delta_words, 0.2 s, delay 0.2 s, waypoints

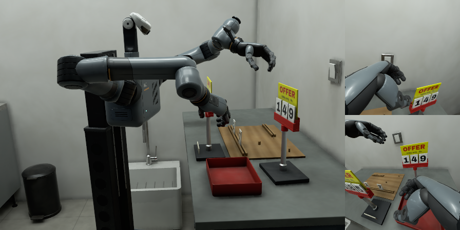R 119 298 1088, -13 70 70, 99 15 3, 40, tips 17 18 124, 26 75 125, 6 75 124, -15 75 121. L 336 153 1239, 16 69 -71, -99 15 -8, 40, tips 16 -19 123, 26 -75 124, 6 -75 124, -15 -75 121. Base. Camera 1384, -1 26 97, 100 5 0

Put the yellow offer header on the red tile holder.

R right 0 tipaway 0 close 1t500501500i500499500m500499500r500499500 L left 22 up 13 away 63 cw 1 tipleft 1 open 1t500500500i500500500m500500500r500500500 B500500500
